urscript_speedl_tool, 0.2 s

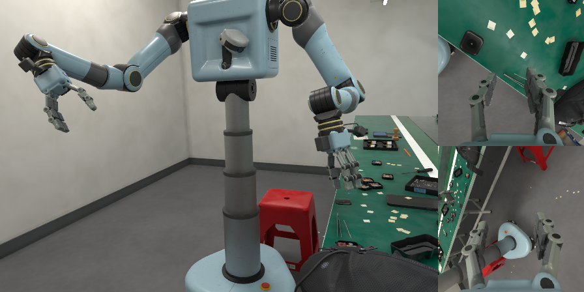R -363 66 756, 55 78 -31, -83 52 -18, 76. L 314 276 741, 16 95 -25, 29 -29 -91, 50. Camera 354, -1 20 98, 100 5 0

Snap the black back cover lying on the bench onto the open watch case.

speedl(in_tool([0.000, 0.000, 0.000, 0.00, 0.00, 0.00]), a=5) # right
rq_move(69) # right
speedl(in_tool([0.060, -0.089, -0.013, -0.04, -0.09, 0.68]), a=5) # left
rq_move(132) # left
